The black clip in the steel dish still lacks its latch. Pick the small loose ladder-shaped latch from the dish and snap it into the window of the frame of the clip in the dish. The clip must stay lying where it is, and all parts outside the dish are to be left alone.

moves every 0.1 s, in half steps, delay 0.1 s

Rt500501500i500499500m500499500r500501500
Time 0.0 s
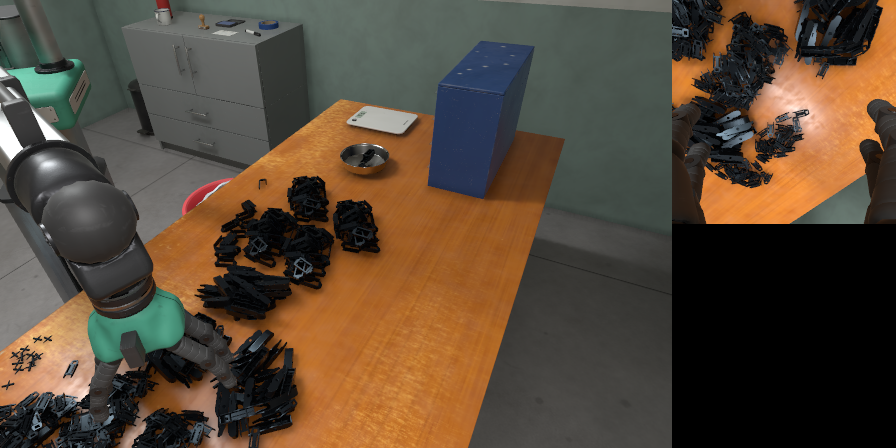C538 R447621328500600500596500527126t518426647i518574647m482574647r482426647e430560346

R511500510500502500500t500509500i500491500m500491500r500509500
R526500525500504500500t500512500i500488500m500488500r500512500
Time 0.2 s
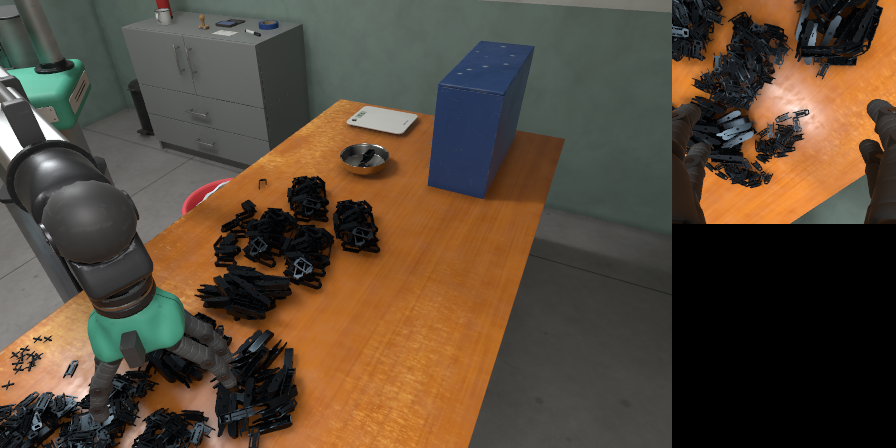C538 R448621329500600500596500527126t518429647i518571647m482571647r482429647e431560347

R544500540498506498500t500511500i500489500m500489500r500511500
R556500550496506497500t500508499i500490499m500490499r500510499
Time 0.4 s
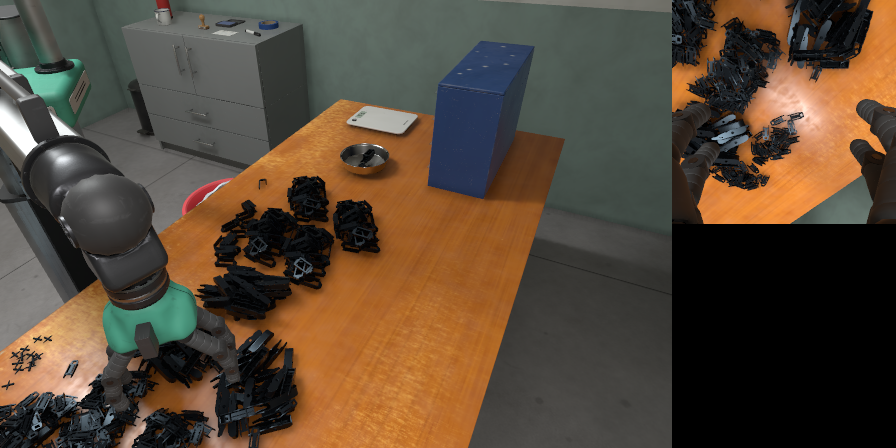C538 R453621333501600500597500525108t518438647i518562647m482562647r482438647e435560351

R567500560497508495500t500506500i500489500m500489500r500511500
R576500564497510493500t500505500i500489500m500489500r500511500
